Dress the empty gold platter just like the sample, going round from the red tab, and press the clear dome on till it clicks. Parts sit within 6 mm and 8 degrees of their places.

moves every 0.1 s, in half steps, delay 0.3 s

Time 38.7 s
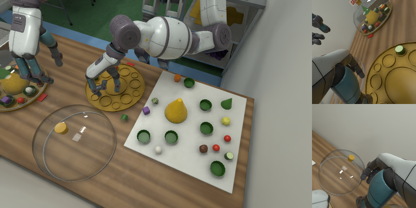C560 R419596332500600499474499403048t521524653i534592655m509592654e367582450 L452636340509595470596501529031t521479653i522410655m509446593e569621407

L526498482482518497500t500495500m500500501
L522498479482518497500t500498500i500502500
L520500476482520497500i500499500
L520500471481520500500t500498500i500499500
L521502469481518500500
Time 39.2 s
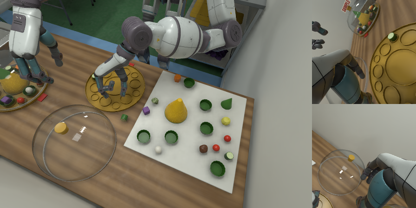C560 R419596332500600499474499403048t521524653i534592655m509592654e367582450 L459635336506589454599500514027t521476653i522411655m508446593e580618407

L521504469479518501500
L520504467479518501500
L520506467480518503500
L519510470482518502500
L519518474483518503500
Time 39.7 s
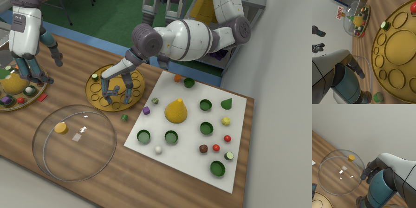C560 R419596332500600499474499403048t521524653i534592655m509592654e367582450 L464634329499580440600500498025t522473653i522411655m509446593e589615408

L518528480485514502500
L513538487489510502500
L507538496
L502534499498502501500
L500520500
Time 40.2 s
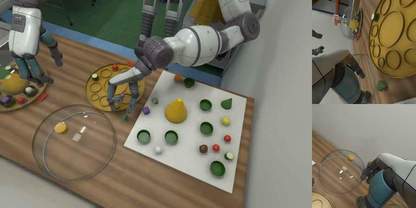C560 R419596332500600499474499403048t521524653i534592655m509592654e367582450 L468637321488569429599500483025t522473653i522411655m509446593e596612409

hold
L500500500
hold
hold
hold
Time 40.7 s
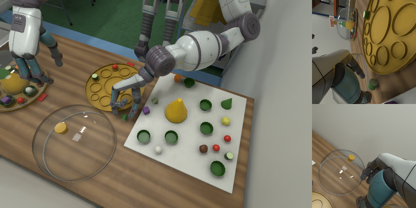C560 R419596332500600499474499403048t521524653i534592655m509592654e367582450 L469644320486568428598500481025t522473653i522411655m509446593e598613411

L500516500t500499500i500501500
L500532500t500495500i500505500
L503540501
L502530499t499496500i500505500
L502516499t500496500i501505500
L500506500t500496500i501505500
Lt500496500i501505500
